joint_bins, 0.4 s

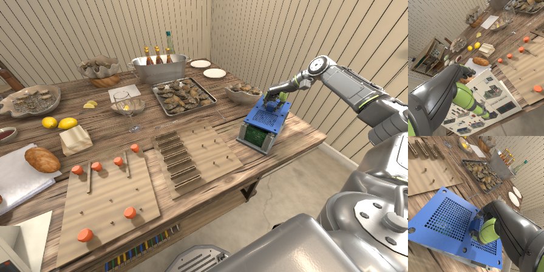R joints 76 80 -68 68 110 -69 -44, 480 -552 160, 1 1 -100, 89 46 1, 13, tips 13 28 124, 16 68 125, 6 45 63, -10 43 56, -22 41 51. L joints 113 93 -71 118 -87 93 -154, 353 412 324, 1 -1 -100, -100 0 -1, 96, tips 15 12 123, 21 -106 124, 4 -106 125, -13 -107 122, -28 -104 102. Torso joints 334. Base. Camera 94 -35 545, 64 -30 -71, -42 -91 0

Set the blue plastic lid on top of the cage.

126 132 127 136 124 136 142 0 128 128 128 128 128 128 128 128 128 128 128 128 128 128 128 128 128 128 128 128 128 128 255 128 128 128 128 128 128 128 128 128 128 128 128 128 128 128 128 128 128 128
